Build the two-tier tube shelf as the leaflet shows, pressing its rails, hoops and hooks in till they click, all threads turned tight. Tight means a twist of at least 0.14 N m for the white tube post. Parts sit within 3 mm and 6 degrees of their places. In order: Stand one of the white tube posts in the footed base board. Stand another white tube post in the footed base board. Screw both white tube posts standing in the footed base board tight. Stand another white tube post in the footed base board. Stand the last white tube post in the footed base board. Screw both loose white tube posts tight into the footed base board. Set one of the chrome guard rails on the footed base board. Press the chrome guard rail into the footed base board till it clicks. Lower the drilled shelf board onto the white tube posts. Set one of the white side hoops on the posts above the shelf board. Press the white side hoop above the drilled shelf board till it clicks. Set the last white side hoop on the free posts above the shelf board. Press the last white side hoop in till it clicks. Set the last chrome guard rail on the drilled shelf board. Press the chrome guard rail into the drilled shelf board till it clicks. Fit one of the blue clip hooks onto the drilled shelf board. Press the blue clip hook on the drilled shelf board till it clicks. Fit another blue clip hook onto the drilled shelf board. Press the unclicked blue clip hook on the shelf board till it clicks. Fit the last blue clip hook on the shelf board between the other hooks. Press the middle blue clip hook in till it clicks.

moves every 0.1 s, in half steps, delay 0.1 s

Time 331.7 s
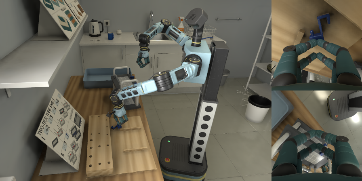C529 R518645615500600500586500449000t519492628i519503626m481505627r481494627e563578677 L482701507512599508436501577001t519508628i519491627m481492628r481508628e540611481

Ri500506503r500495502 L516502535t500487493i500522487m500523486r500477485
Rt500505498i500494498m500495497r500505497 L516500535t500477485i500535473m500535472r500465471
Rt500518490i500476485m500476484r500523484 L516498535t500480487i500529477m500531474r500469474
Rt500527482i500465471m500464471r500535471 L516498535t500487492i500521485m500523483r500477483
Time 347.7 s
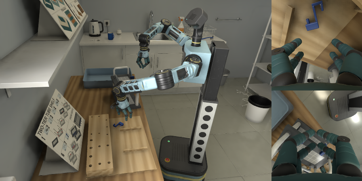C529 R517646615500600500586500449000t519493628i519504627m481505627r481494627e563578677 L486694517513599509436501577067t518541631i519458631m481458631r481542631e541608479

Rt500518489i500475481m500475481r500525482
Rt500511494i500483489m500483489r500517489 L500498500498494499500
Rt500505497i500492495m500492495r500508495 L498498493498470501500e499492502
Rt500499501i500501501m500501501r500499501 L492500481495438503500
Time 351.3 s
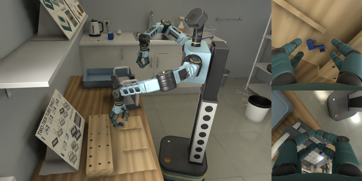C529 R517646615500600500586500449003t519488630i519508628m481509629r481490628e563579677 L478696503500600501426500433067t518541631i519458631m481458631r481542631e544609477

Rt500519489i500475483m500474483r500526483
Rt500527482i500465471m500464470r500536471e496494499 L504504501e494494507
Rt500519488i500473480m500472479r500528479 L503516503
Rt500513493i500481488m500480487r500520487 L503528503498500501500
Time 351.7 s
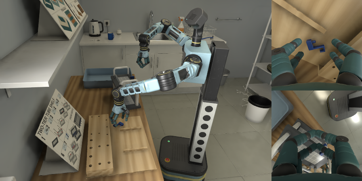C529 R517645615500600500586500449000t519493627i519503625m481504627r481495626e562578677 L478696503500600501426501433067t518541631i519458631m481458631r481542631e543608477

Rt500506497i500490494m500488493r500512494 L503536503
Rt500500501i500498500m500497499r500503499 L501536502t500491500i500510500m500509500r500491500
Rt500495502i500506503m500505502r500495502 L502534501t500489500i500512500m500512500r500489500
Ri500506503m500505502r500495502 L502526501t500500499i500502500m500502500r500499500
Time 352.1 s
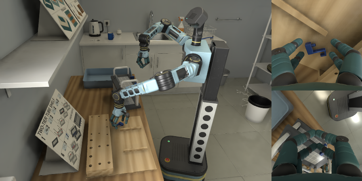C529 R517646615500600500586500449000t519491629i519504626m481506627r481494627e562578677 L478702503500600500426500433058t518537632i519463631m481462631r481538632e542610479

Rt500497501 L504516501t500496499i500508499m500508499r500492499
Rt500508497i500489495m500489495r500511495 Lt500499500i500501500m500501500r500498500
Rt500520489i500472482m500472482r500528482 Lt500494500i500507499m500507499r500493499
Rt500527483i500465471m500464471r500536472 Lt500492499i500510498m500512498r500488498
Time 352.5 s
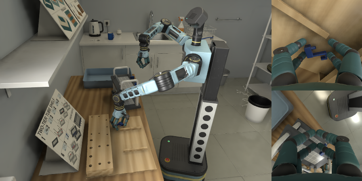C529 R517646615500600500586500449000t519492628i519503627m481505627r481495627e562578677 L478705503499600500426499433046t518532631i519469631m481467631r481534631e541611480

Rt500520488i500473479m500472478r500528479 Lt500491498i500512497m500514497r500485497
Rt500513493i500481487m500479486r500520487 Li500509498
Rt500507497i500489494m500488493r500512494 Lt500504501i500494502m500503500r500496500
Rt500501500i500498499m500497499r500503499
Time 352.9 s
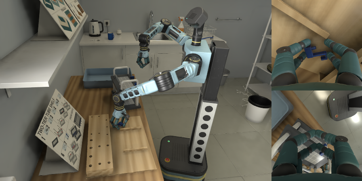C529 R517646615500600500586500449000t519492628i519503626m481505627r481495627e562578677 L478705503500600500426499433030t518525630i519479629m481468631r481533631e541611480

Rt500496502i500506502m500505502r500495502 Lr500495500
Rt500496502i500506502r500495502 Lm500505500r500493499
Rt500497501
Rt500508496i500489495m500488494r500511494 Lm500506500r500492499
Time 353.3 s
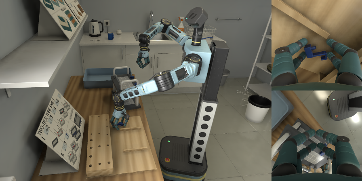C529 R517646615500600500586500449003t519489630i519507628m481509629r481491629e562578677 L478705503499600500426499433042t518530631i519471631m481467631r481533631e541611480

Rt500520488i500473482m500472481r500528481 Lm500507500r500491499
Rt500526483i500465471m500465471r500535471
Rt500519489i500474480m500473480r500527480 Lm500508499r500490499
Rt500513494i500482488m500481488r500519488
Rt500507497i500490494m500489494r500510494 Lm500509499r500489499
Rt500500501i500499499m500499499r500501499
Rt500496502i500506503m500505502r500495502 Lm500510499r500488499
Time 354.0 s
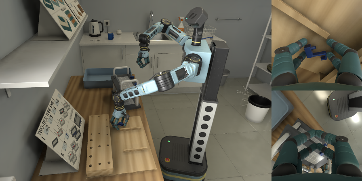C529 R517646615500600500586500449000t519492628i519504626m481505627r481494627e562578677 L478705503499600500426499433043t518530631i519471631m481468632r481533631e541611480

Rm500505502r500495502 Lm500511498
Rt500500499i500501500m500500501r500500501 Lr500487498
Rt500513493i500481489m500481489r500519489 Lm500512498
Rt500524485i500468475m500467475r500533475 Lr500486497
